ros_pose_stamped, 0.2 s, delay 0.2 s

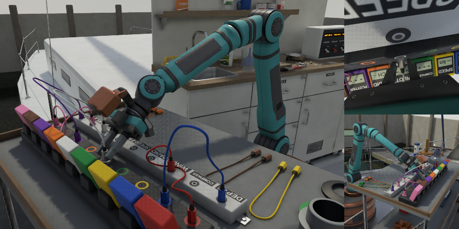R 870 -336 55, 81 -16 -57, 19 98 0, 28. Camera 1389 131 436, -83 -42 -37, -46 89 0
pose: {position: {x: 0.8704, y: -0.3361, z: 0.0551}, orientation: {x: 0.086, y: 0.881, z: -0.045, w: 0.464}}
gripper: {position: 0.0285}

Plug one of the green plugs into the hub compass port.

pose: {position: {x: 0.8248, y: -0.3270, z: 0.0995}, orientation: {x: 0.086, y: 0.881, z: -0.045, w: 0.464}}
